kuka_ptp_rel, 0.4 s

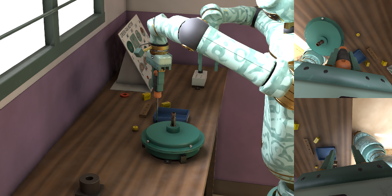R joints 117 75 -91 132 -119 120 -83, 381 -310 192, 0 0 -100, -99 -17 0, 52. L joints 129 0 -113 74 149 -93 127, 532 -27 204, 2 2 -100, 57 -82 0, 33. Torso joints 233. Base. Camera 243 1558 801, 19 -91 -37, -98 -21 1

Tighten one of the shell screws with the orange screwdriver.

R: PTP_REL {A1 -0.24, A2 -0.04, A3 -0.13, A4 -0.09, A5 -0.07, A6 -0.26, A7 0.07}
L: PTP_REL {A1 -3.94, A2 0.98, A3 5.35, A4 -0.58, A5 -3.34, A6 -5.01, A7 -12.64}
L: GRIP(22.6)
SET_torso({t1 1.2})
